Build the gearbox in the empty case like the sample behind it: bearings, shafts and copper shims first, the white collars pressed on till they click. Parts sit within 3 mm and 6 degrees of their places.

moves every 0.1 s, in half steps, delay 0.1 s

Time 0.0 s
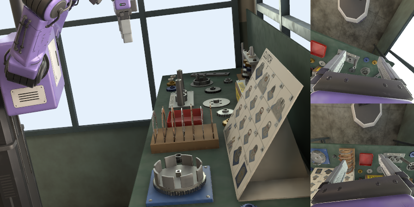C518 R476549579499600500485500599094e436506505 L464554671500600500485500599094e398512721

hold
B500500505
B500500518
B500500537
L498500504 B500500554
R499500505 B500500566
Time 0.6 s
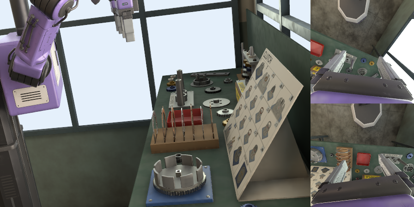C518 R477550585499600500479499598094e440506508 L460554676500600500479500598094e393512721

R499500505 B500500571
B500500571
B500500564
B500500551
B500500534
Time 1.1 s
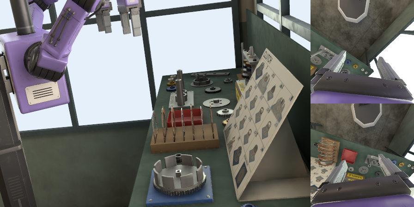C518 R478550610499600500457500590094e460506527 L440554695500600500457500590094e364512723

hold
R501500495 L502500496 B508500496
B521500480
B537499466
L515504502 B550498455
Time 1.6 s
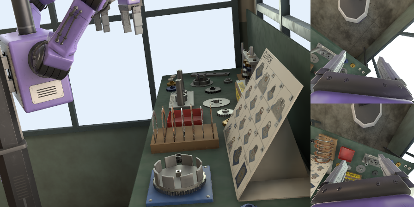C518 R481549613500600500455500589094e466506532 L441553697501600500456500590094e362512724

B559497446
R507502500 B564497443
B564497443
R497498495 B560497447
B551498454
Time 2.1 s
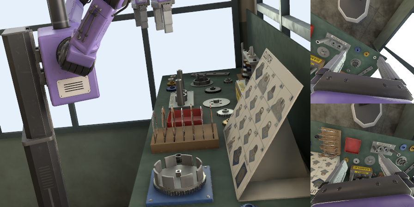C518 R510550604499600500473500596094e478506527 L487554694500600500473500596094e410512735

B539498465
B524499479
R491496501
R489496502 L488496503
hold
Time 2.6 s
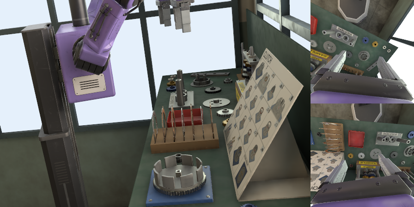C518 R523550598499600500481500598094e485506523 L508554690499600500482500598094e440512737

R497498502
L504502500
hold
hold
hold
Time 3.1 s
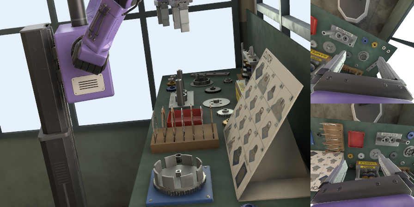C518 R522550598499600500481500598094e485506524 L507554690500600500481500598094e439512737

hold
hold
hold
hold
hold
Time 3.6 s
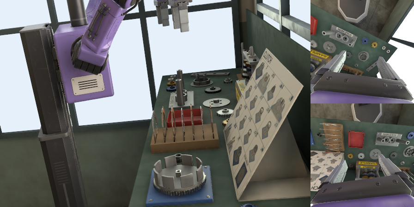C518 R522550598499600500481500598094e485506524 L507554690500600500481500598094e439512737

R500488496499514503460 L517516490499488503460
R500480493498528508460 L537532480499478505460
R504474491498542513474 L554544473498464508460
R506480487499546514500 L557546471498456508500
R506484487501548513500 L555544472495452508500
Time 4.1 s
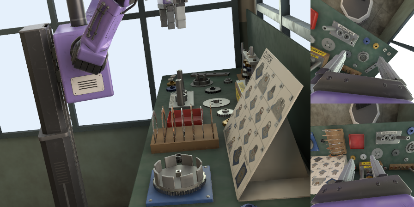C518 R522547597495600500496500600048e485505525 L512559687497600499469500595094e444512735

R505486488503548512500 L553544471495450508500
R505488488503550512500 L551542472493450509481
R507488489504550514500 L551542472493450509500
R511492487504550514500 L554542473492450507500
R512492486505548513500 L555544472492450507500
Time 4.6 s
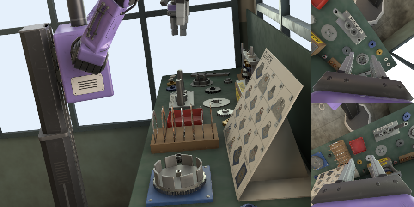C518 R523544595486599504530500595048e485505524 L523567682491599494438500579048e456513730

R511494487504548511500 L554544470492450507500
R512494488506548510500 L554544470491450505500
R515496486506550510500 L553542471491450505500
R518496487508550509500 L555542472490450503500
R520498486508550509500 L555542472490450503500
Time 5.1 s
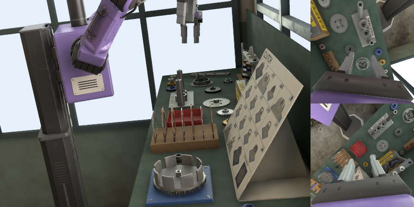C518 R526543592482597514561500579048e485508521 L534576676490598485415499553048e466518726

R521498485509550507500 L556542469490452503500
R523500484509550507500 L554542470489452502500
R527502482508550505500 L555542472489450502500
R528504481508550505500 L555542472488450500500
R532506479508550505500 L558542473488450500500
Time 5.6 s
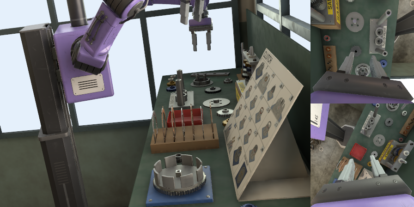C518 R531543589484595526585500553048e484512516 L546585670495597476402500520048e474524723

R536508479509550504500 L558542473488450500500
R540508477508550502500 L558542473490450499500
R541510476507550500500 L557542471490450499500
R543512475507550500500 L558542473489450497500
R546514472507550500500 L558542473488450495500
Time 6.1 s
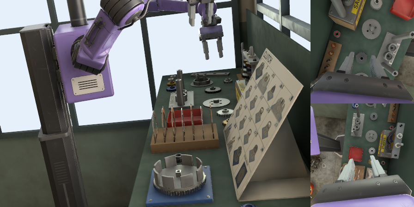C518 R539544584493593535598500521048e483516511 L557593664504595469401499486048e480530719

R549518473507550500500 L559542474490450494500
R554520473506550499500 L561540473490452494500
R557522471504550500500 L561540473491452493500
R559522470506550499500 L560540476491450493500
R562524471506550499500 L560540476491450493500
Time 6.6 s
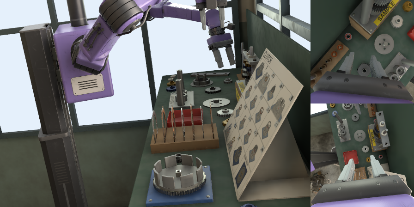C518 R549548579506592540599500486048e482520507 L569602658518592466412499453048e485537715

R563528472505550497500 L560542476491450493500
R565530473505550497500 L560540476492452491500e521516462
R567534476505548497500 L560540476494452490500
R568534478507548496500 L559540479494452490500
R566538482508548493500 L558540480494450490500
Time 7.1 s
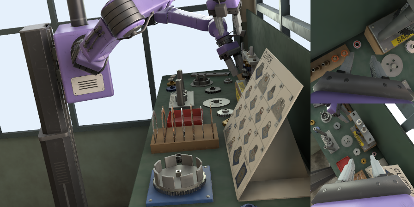C518 R562554573520590539588500453048e483523506 L581610654534589469433500426048e490541708

R566544486509550492500e506510499 L559540481494452490500
R562550491508548490500 L554540482497454490500
R557556494510548489500 L548540483497460490500
R550562498510546489500 L537536488498468492500
R544568500509546488500 L525530492499478494500
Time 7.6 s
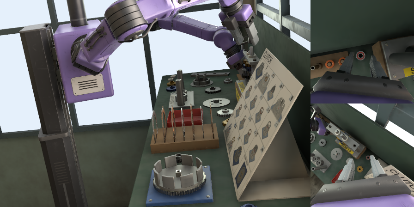C518 R575564571537586534567500426048e485525506 L592619650547586479460499408048e494546697

R535576500509546488500 L514518496
R528580500508546486500 L507510500501494497500
R522586501506544487500
R516590500506544487500
R513592499506544487500
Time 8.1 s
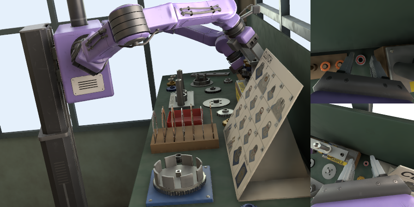C518 R582580570554581524540500409048e486529505 L595622649550585482467500406048e495549692

R510596497505544485500
R507602496504544486500
R504608495502544487500
R502618496502542487500
R501624497502540487500
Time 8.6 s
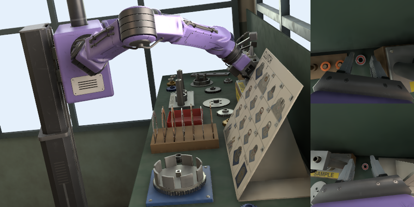C518 R584600570566575507511500401048e491531508 L595622649550585483467500406048e495549692

R501620497501532490500
R499602498500522493500
R499566498
R497534499
hold
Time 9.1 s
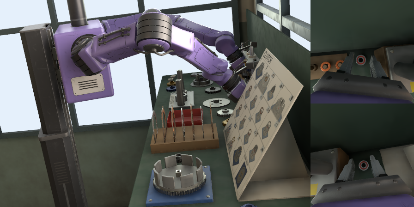C518 R584621569570571495493500400048e501537515 L595622649550585483467500406048e495549693

hold
hold
hold
L501510502
L504518502
L503526501
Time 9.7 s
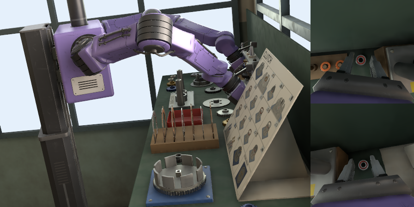C518 R584622569570571495493500400048e501538516 L595623649550585483467500406048e495549692

L503528501
L500524500
L500518500
hold
hold
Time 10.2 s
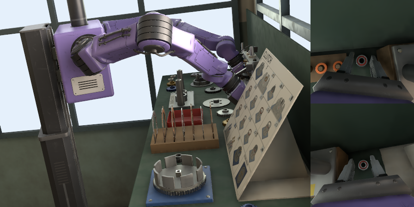C518 R584622569570571495493500400048e501538516 L595627649550585483467500406048e496553691

hold
hold
L500500500500500500460
L500500500500500500460
L500500500500500500466
hold
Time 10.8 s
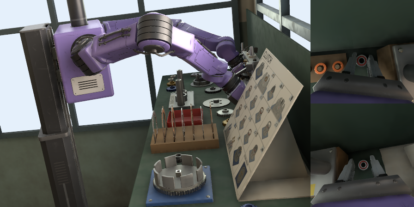C518 R584622569570571495493500400048e501538516 L595628649550585483467500406033e496553691

L489484502
L473458502500498500500
L442438509500494500500
L405440512500490500500
L375454516500488500500
L357468517499488503500e443376550
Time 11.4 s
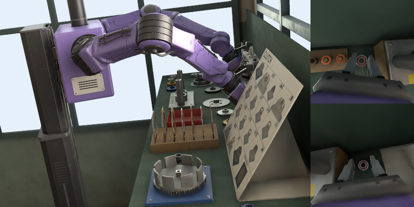C518 R584622569570571495493500400048e501538516 L589621650551584484469501405033e493542698

L352476520499486503500e439384538
L350478521499486503500
L352478520499486503500
L351478519501486502500
L351478519501486502500
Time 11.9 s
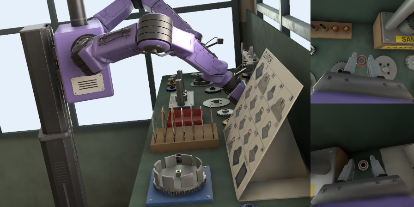C518 R584622569570571495493500400048e501538516 L560615654553584488478500402033e481519706

L351478519501484502500
L353482519501484502500
L355490518501486502500e440462528
L379510516500488500500e463478520
L416532510500490500500
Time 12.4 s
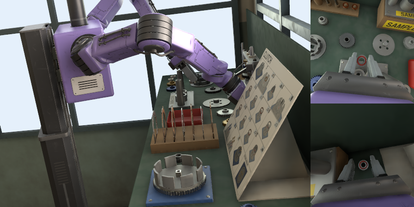C518 R584622569570571495493500400048e501538516 L530611657553585494488500401033e468508713

L455542506
L482534501
L496516500
hold
hold
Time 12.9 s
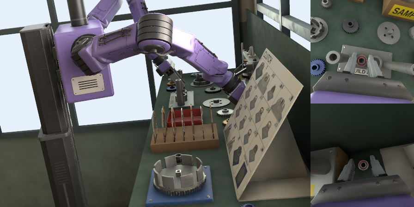C518 R584622569570571495493500400048e501538516 L519617659553585496492500400033e468509714

hold
hold
L502506499
L500512500
L500518500
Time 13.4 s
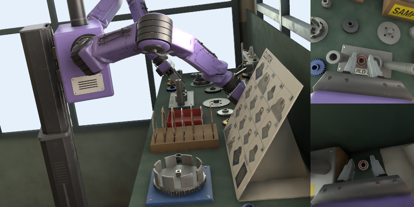C518 R584622569570571495493500400048e501538516 L519617659553585496492500400033e468509714

L500522500
L500524500
L500522500
L500518500
L503512501
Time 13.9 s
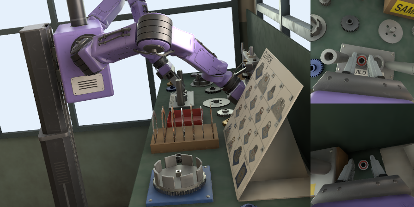C518 R583621569570571495493500400048e501538516 L519620659553584496492500400034e471512714

L503506501
L503504501
hold
L503502501
hold
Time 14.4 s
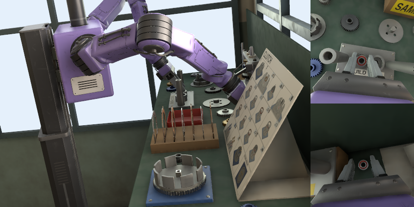C518 R583622569570571495493500400048e501538516 L519621659553585496492500400033e471512714

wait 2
L503502501500500500510
L503500501
hold
L500498500501500502500
L500498500501500513500
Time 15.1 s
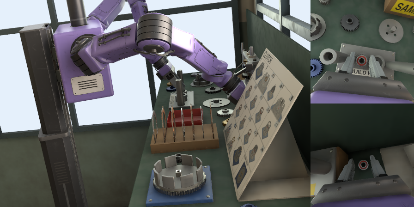C518 R583622569570571495493500400048e501538516 L519621659553585496492500400043e471512714

L497500502503500524500
L497500502503500536500
L496500500502500538500
L496496498503500540500
L496498498503500540500
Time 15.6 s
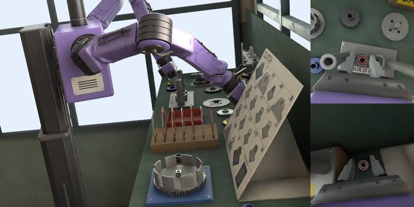C518 R583622569570571495493500400048e501538516 L519621659539592498492501400043e470509712

L493498500503500540500
L493500500501500541500
L493498500501500541500
L493498500502500538500
L495498499502500527500
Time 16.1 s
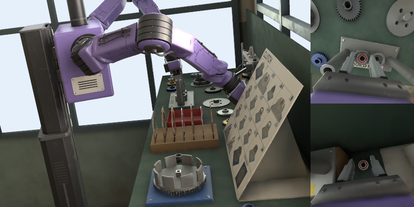C518 R583622569570571495493500400048e501538516 L518620659512599499493500400043e473513713

L496500500500500516500
hold
L498500501
hold
hold
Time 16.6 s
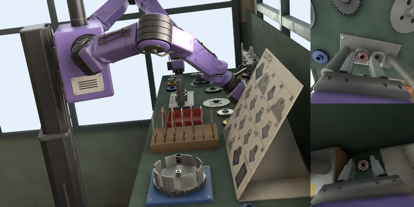C518 R584622569570571495493500400048e501538516 L517620659499600500493500400043e476516713

L500500500502500499474
hold
hold
hold
R502504499 L500504500
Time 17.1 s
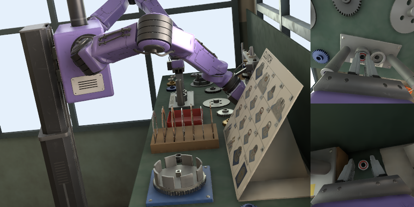C518 R584622569570571495493500400048e501538516 L517620659500600500493500400017e476515712

R503512501 L500510500e503500494
R504522500 L500518500
R503526501 L500520500
R501526502 L500524500
R501522502 L500528500
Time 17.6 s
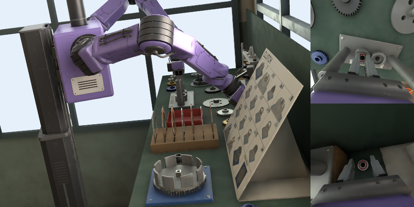C518 R584625569570571495493500400048e502539517 L517622659500600500493500400017e476516711

R501516502 L498530501
hold
hold
hold
R504502500500500500500 L498524501
L498512501
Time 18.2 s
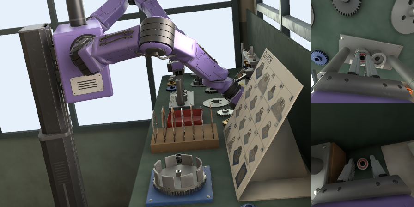C518 R584627569570571495493500400048e503541517 L517622659500600500493500400017e476516712

L498506501
hold
hold
hold
hold
